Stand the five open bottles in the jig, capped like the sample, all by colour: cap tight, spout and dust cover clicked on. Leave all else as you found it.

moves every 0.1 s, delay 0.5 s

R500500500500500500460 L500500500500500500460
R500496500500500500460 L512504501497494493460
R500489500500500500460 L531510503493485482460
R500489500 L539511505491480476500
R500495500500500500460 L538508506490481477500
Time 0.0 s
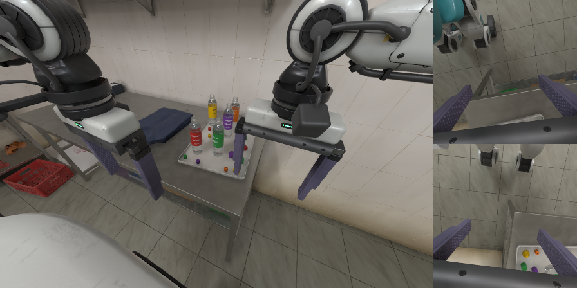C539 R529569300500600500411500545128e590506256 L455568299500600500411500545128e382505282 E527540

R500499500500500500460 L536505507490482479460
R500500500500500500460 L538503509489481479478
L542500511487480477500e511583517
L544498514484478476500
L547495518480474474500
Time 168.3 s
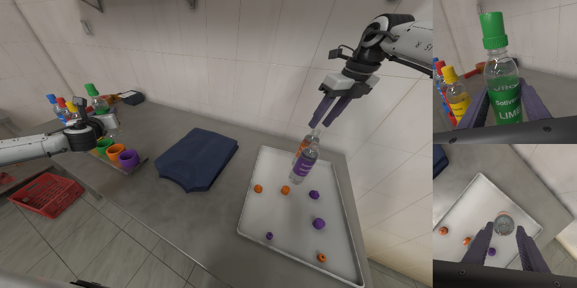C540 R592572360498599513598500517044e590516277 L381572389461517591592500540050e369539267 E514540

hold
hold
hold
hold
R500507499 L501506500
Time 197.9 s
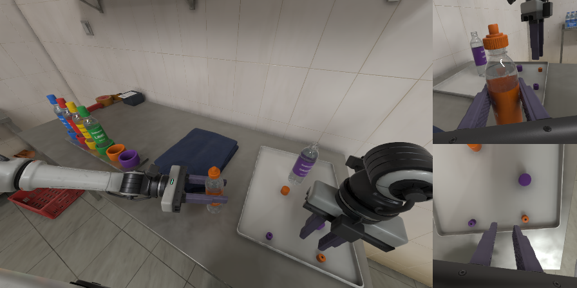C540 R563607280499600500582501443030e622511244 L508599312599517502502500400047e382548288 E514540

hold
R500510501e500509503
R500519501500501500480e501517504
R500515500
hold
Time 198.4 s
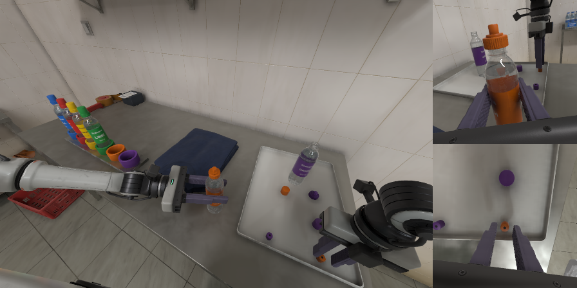C540 R572620276500600500587500450030e630526236 L508600312599517502502500400047e382548288 E514540

R500500500
hold
hold
hold
R500500500500500500490
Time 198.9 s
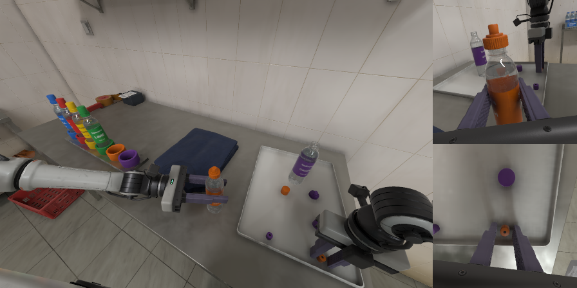C540 R572624276500600500586500450024e631530237 L508599312599517502502500400047e382548288 E514540

hold
hold
hold
hold
R497487501
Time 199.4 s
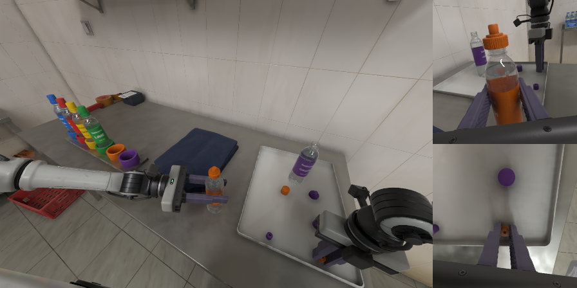C540 R572624276500600500586500450016e631530237 L508599312599517502502500400047e382548288 E514540

R492474504500499500500
R480466510500497500500
R467463517500494500500
R459462521500492500500
R456462522500491500500e468473540
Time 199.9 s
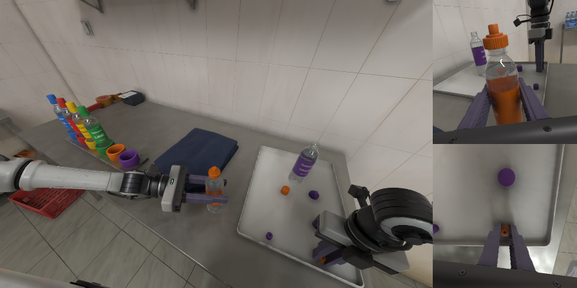C540 R572624276500600500586500450016e631530237 L508599312599517502502500400047e382548288 E514540

R455463522500492500500e465473537
R454464523500494501500e463477533
R455465523500496501500
R455465523
R455465523
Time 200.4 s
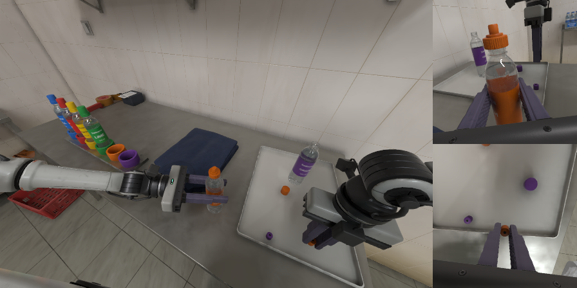C540 R559607283500600500590500457016e624521248 L509599312599517502502500400047e382548288 E514540

R455464523
R455464523
R455465523
R454469523
R455477523
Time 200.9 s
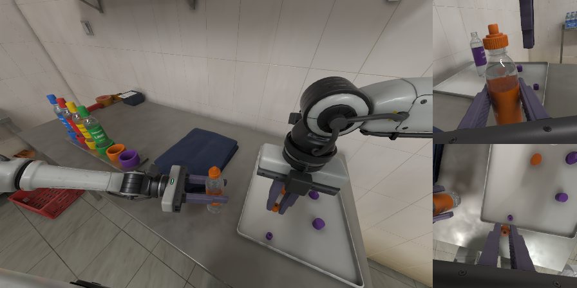C540 R534587295500600500594500466016e603508266 L508599312599517502502500400047e382548288 E514540

R467496517
R481512510
R493513505
hold
hold
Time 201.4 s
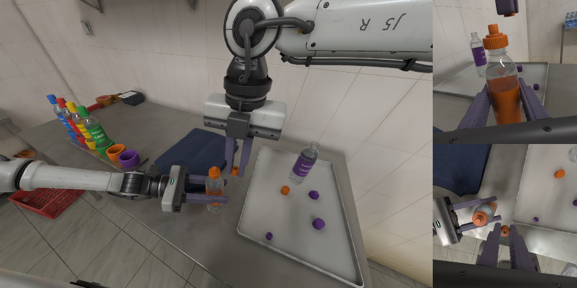C540 R510568307500600500594500466016e577501275 L509599312599516502502500400047e382549288 E514540

R500500500
hold
R500502500
R500504500
R500506500
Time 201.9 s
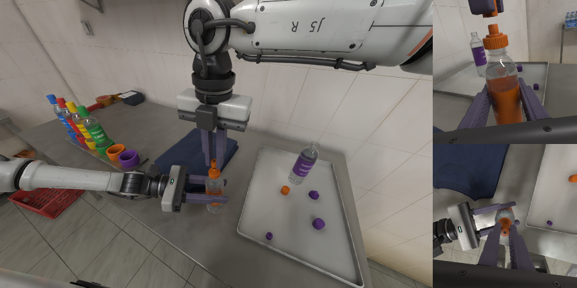C540 R500569312500600500594500466016e567503278 L508599312599517502502500400047e382548288 E514540

R500506500
R500506500
R500505500
hold
R500501500
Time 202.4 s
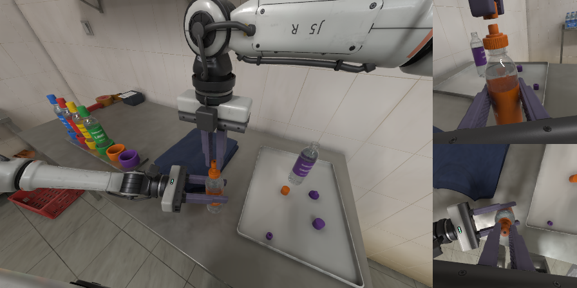C540 R499570312500600500594500466016e567503279 L508599312599517502502500400047e382548288 E514540

hold
hold
R500504500
R500509500
R500511501
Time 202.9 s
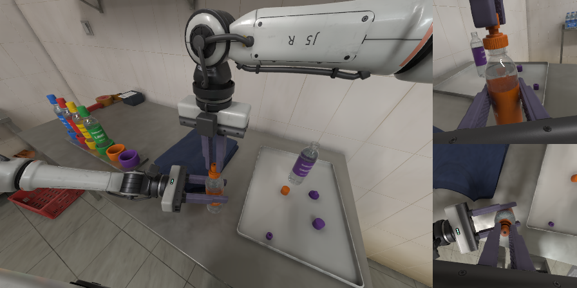C540 R499573312500600500594500466016e567504279 L508599312599517502502500400047e382548288 E514540

R501514500
R500515500
R501514501
R501508501
R501503501
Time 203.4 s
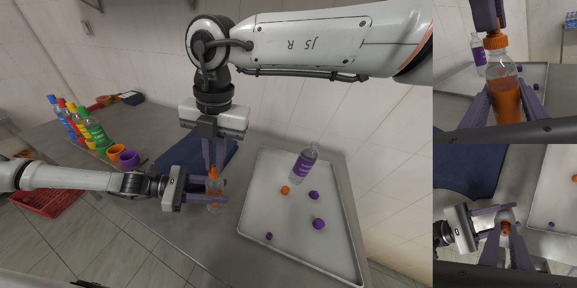C540 R499574312500600501594500466016e567505279 L508600312599517502502500400047e382548288 E514540

R500500501
R500497501
R500497501500500500500
hold
hold
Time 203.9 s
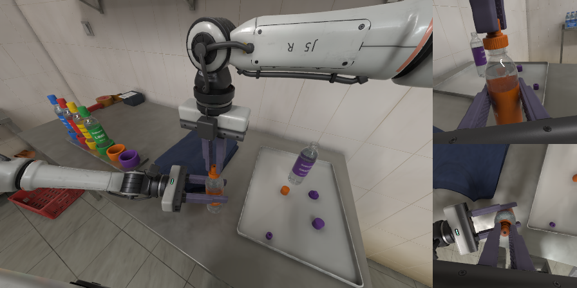C540 R499574312500600501594501466016e568505280 L508600312599517502502500400047e382548289 E514540

R500500500
hold
hold
hold
R500500500
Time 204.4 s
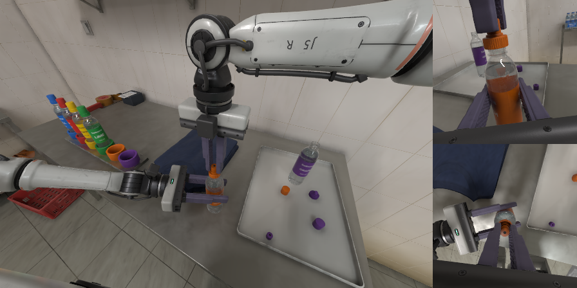C540 R499574312500600500594500466016e567505279 L508599312599517502502499400047e382548288 E514540

hold
hold
hold
R500500500500500500523
hold
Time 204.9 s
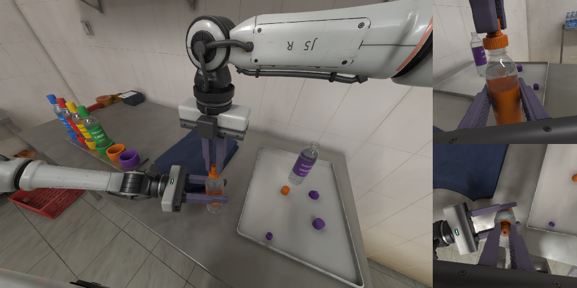C540 R499574312500600500594500465016e567505279 L508599312599517502502500400047e382548288 E514540

hold
hold
hold
hold
hold
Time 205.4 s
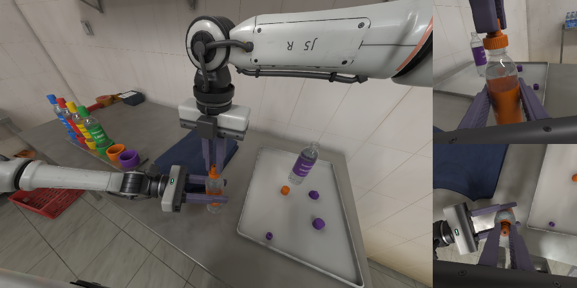C540 R499574312500600500594500465016e567505279 L508599312599517502502500400047e382548288 E514540

R501492501
R503480502
R512480510
R526491522
R536507529
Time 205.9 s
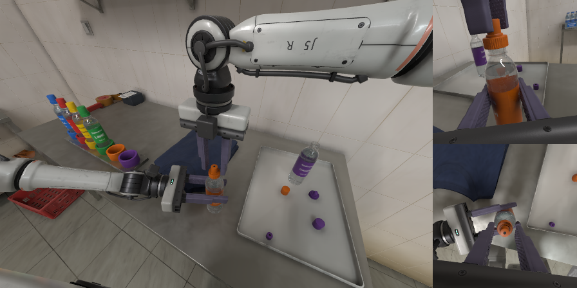C540 R499574312500600500594500465039e567505279 L508599312599517502502500400047e382548288 E514540

R539521531
R539530529
R539533525
R541534519
R543535514
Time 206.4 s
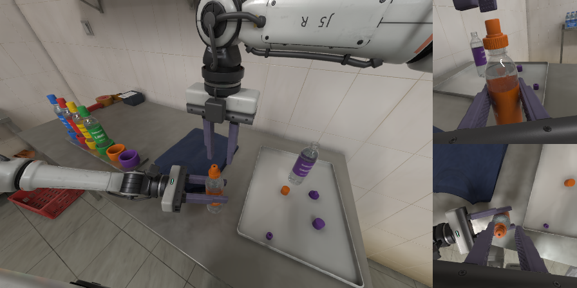C540 R505567317500600500594500465039e570504279 L508599312599517502502500400047e382548289 E514540

R544535507
R545534500
R545533494
R545533491
R544533489
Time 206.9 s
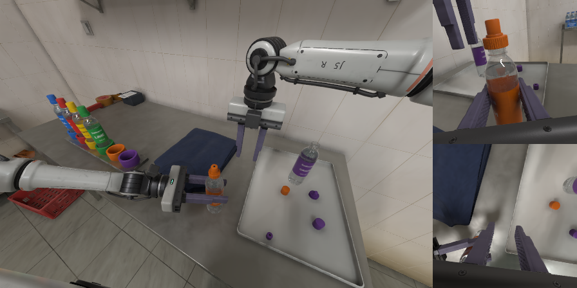C540 R527583331500600500594500465039e582514280 L508599312599517502502500400047e382548288 E514540

R541534489
R532531491e519512488
R520527495e510508493
R509518497
R503507499
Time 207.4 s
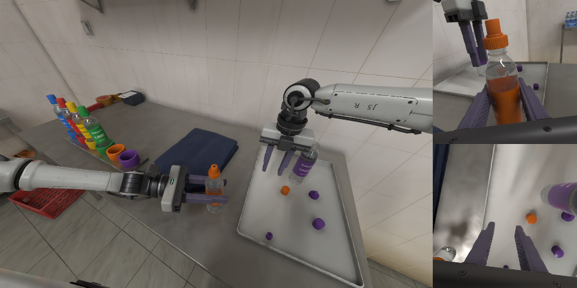C540 R551601331500600500594500466039e599523274 L508599312599517502502500400047e382548288 E514540

R501501500
hold
hold
R500504500
R500510501
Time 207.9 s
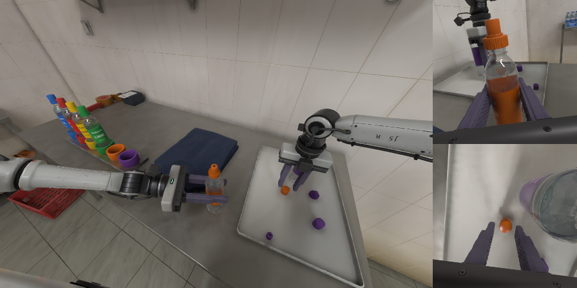C540 R566616327500600500594500466039e609529268 L508599312599517502502500400047e382548288 E514540

R500515501
R500517500
R500512499
R500505500
hold
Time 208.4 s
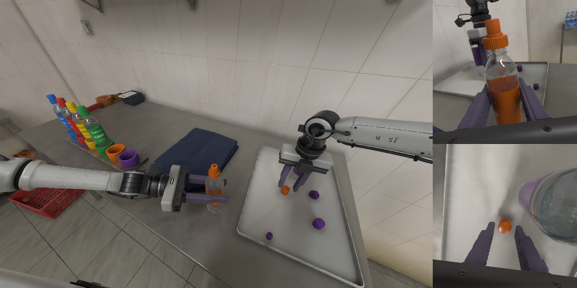C540 R566617327500600500594500466039e609529269 L508599312599517502502500400047e382548288 E514540

R500500500500500500478
hold
hold
hold
hold
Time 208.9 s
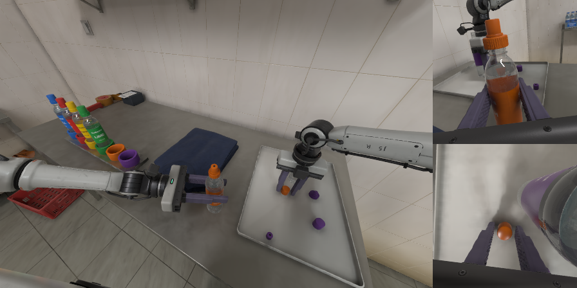C540 R566624327500600500594500466039e608532270 L508599312599517502502500400047e382548288 E514540

hold
hold
R500500500500500500492
hold
hold
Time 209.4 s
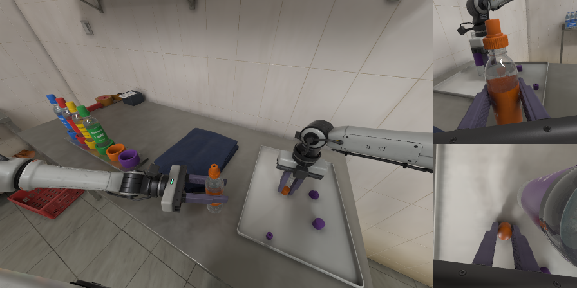C540 R566624327500600500594500466024e608532269 L508599312599517502502500400047e382548288 E514540

R500488500
R498475500
R492461498
R485453496500498500500
R476451495500495500500
R467455493499492500500
R459460491499490499500
R455464490499489500500
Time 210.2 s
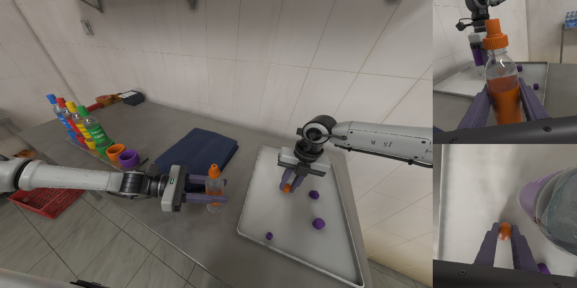C540 R566618327500600500594500466023e609530269 L508599312599517502502500400047e382548288 E514540

R453467490500488500500e474481511
R453469490500487500500e472480510
R453469489500487500500
R453468489499488501500
R452469490500488501500
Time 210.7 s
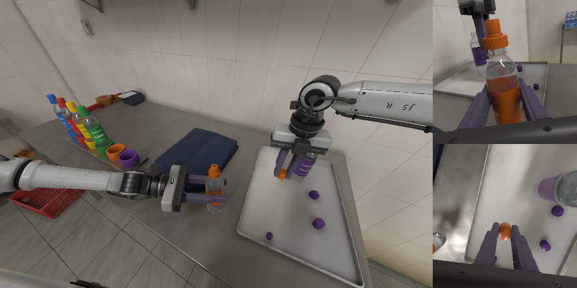C540 R551594324500600500597500476023e603518270 L508599312599517502502500400047e382548288 E514540

R452470490500489501500
R452473489500490500500
R454479490500491500500
R466495493500494500500
R480509495
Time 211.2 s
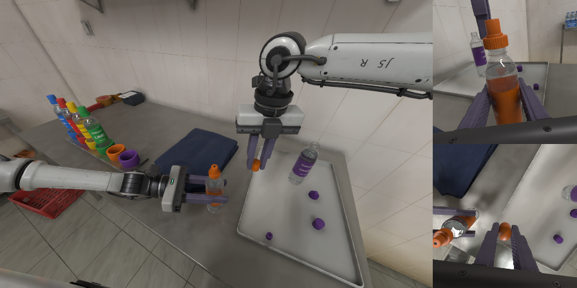C540 R525577318501600500600499499023e587509276 L508600312599517502502500400047e382548288 E514540

R492510498
R497504500500500501500
hold
hold
hold
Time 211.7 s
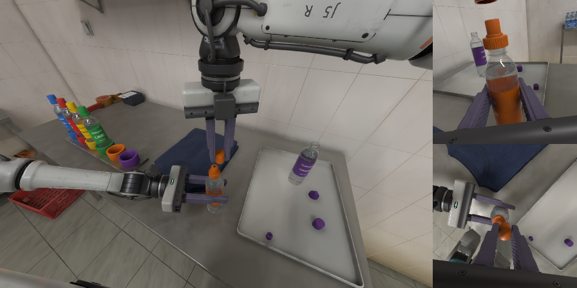C540 R501565313501600500599499517023e568504279 L509600312599517502502500400047e382549289 E514540

hold
R501505500
R502511499
R501513499
R500512500
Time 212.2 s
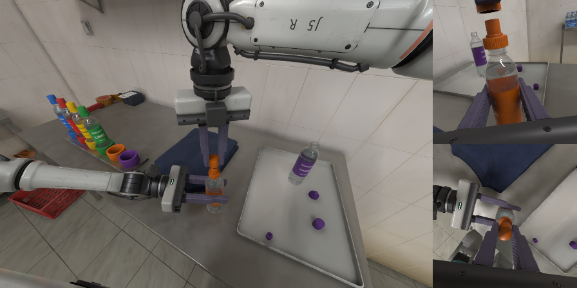C540 R499568312500600500599500517024e566505279 L508600312599517502502500400047e382548288 E514540

hold
R500503500
hold
hold
R500503500
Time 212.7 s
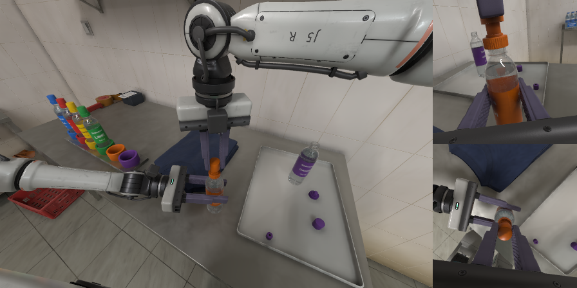C540 R499571312500600500599500517026e567506280 L508600312599517502502500400047e382548288 E514540

R500507500
R500511500
R500514500
R500514500
R501513500
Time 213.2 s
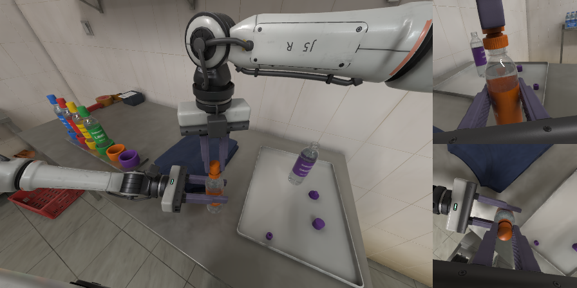C540 R499573312500600500599500517026e568507280 L508600312599517502502500400047e382548288 E514540

R501508500
R501503500
R501499500
R501497500
R500496500
hold
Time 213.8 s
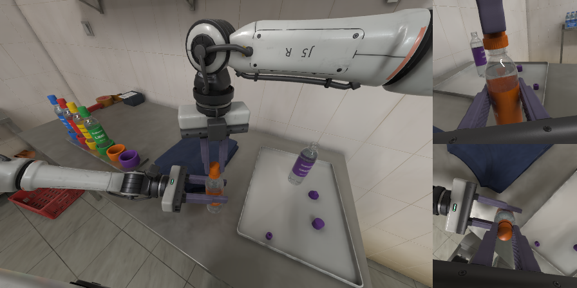C540 R499575312500600501599500517026e568508281 L508600312599517502502500400047e382549289 E514540

hold
hold
R500500500
hold
hold
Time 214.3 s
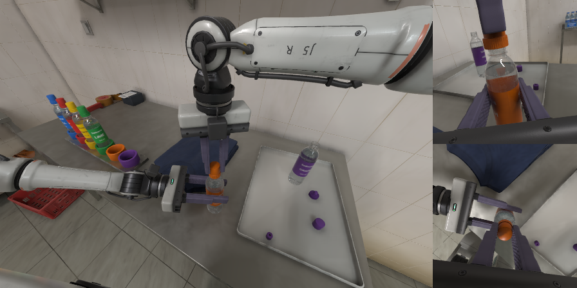C540 R500574312500600500599500517026e568507281 L509599312599517502502500400047e382548288 E514540

hold
R500499500500500500518
hold
hold
hold
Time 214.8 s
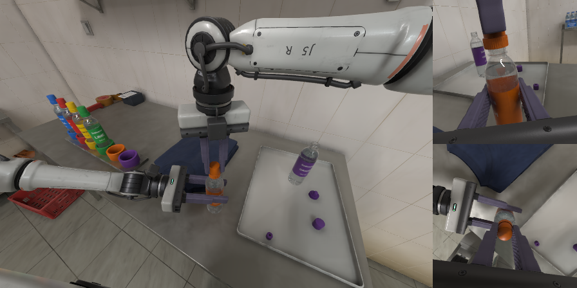C540 R499574312500600500599500517026e568508281 L508600312599517502502500400047e382548288 E514540

R500499499
R502489500
R505475502500501500500
R521470508500506500500
R539473514500511500500 L500499500
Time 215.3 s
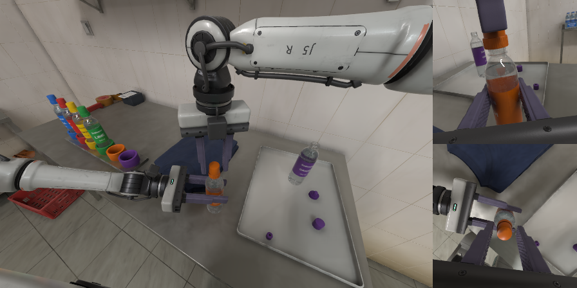C540 R499574312500600500599500517044e568507281 L508600312599517502502500400047e382548288 E514540

R553484518500515500500 L500490501
R558496520500518500500 L499476502500498500500
R560503520500520500500 L494461509500495498500
R560506519500520499500 L487452517501492496500
R560507520500521499500 L478455529501489493500
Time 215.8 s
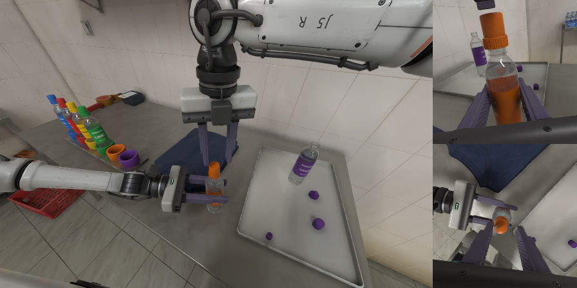C540 R503565313500600500599500513044e570504279 L509600312599516502502500400047e382549288 E514540

R559507521500521499500 L469466539501487490500
R559506521500520500500 L463478547502486489500
R560506521500520500500 L460488550503484490500
R560508520500518499500 L459493550503483493500
R557510519500516499500 L459495550502482495500
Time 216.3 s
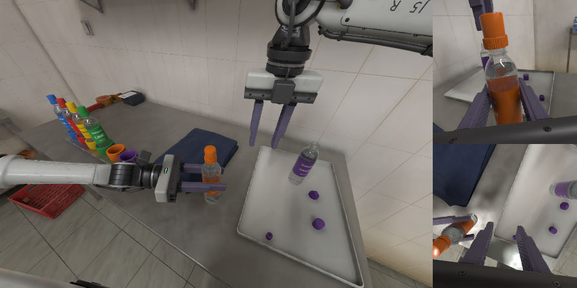C540 R534562324500600500598500480044e589505273 L505585316599515509509500400047e377543282 E514540

R544514515500511499500 L458495550501482497500
R530517510501506499500 L457497548500482499500
R514512505501502499500 L453497544500481500500
R505504502 L448496539500481500500
R500500500 L444496533500481500500
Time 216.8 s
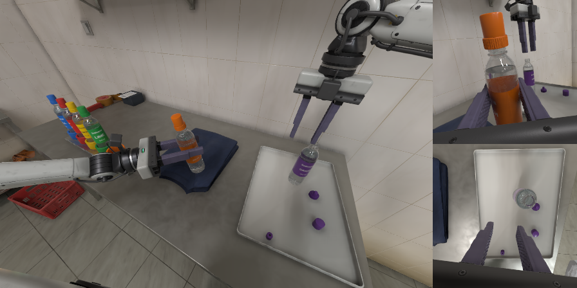C540 R567566335499600500583500445044e600510269 L486574340593498536536500407047e371543272 E514540

L442497527500482500500
L439497520499482501500
L437497515497482502500
L437497512495483503500
Re500500500 L437500510493484504500e494497474
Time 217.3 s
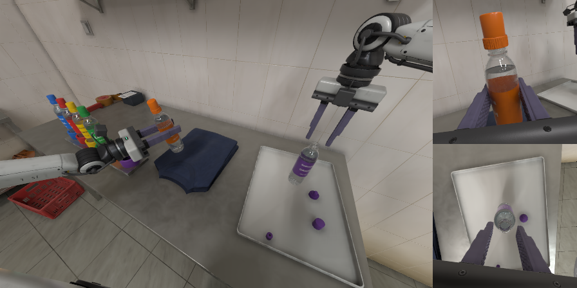C540 R581572340500600500577500436044e603514269 L460572365576495565565500424047e369543267 E514540

L437500509492485504500
L437500509491486504500
L438507508492487503500
L442512508495488502500
L457519506497492501500
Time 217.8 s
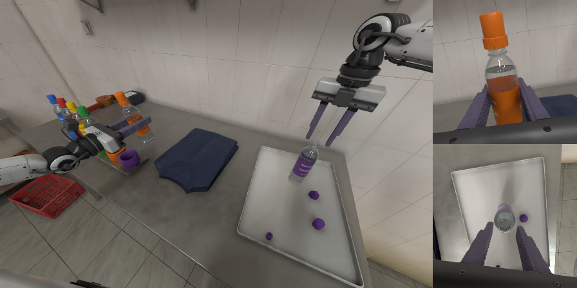C540 R581572340500600500577500436044e603514269 L424571376547502588588500453047e365539252 E514540

L475522504499496500500
L489516501
L496505500
hold
hold
